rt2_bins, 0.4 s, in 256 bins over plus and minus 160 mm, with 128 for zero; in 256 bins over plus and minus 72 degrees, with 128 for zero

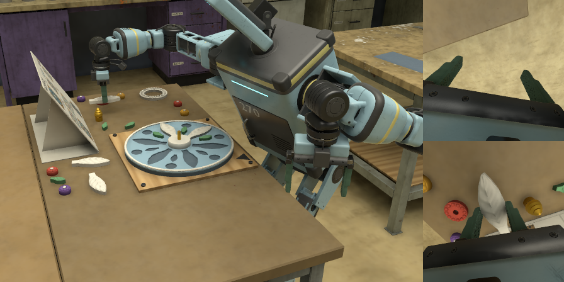R 349 -660 66, 0 0 -100, 44 90 0, 44. L 422 496 243, 0 0 -100, -69 72 0, 110. Base. Camera 1188 1075 835, -56 -69 -46, -78 62 1

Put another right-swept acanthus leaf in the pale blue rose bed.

0 126 175 163 128 127 170 164 128 128 128 128 128 128 0 128 128 128
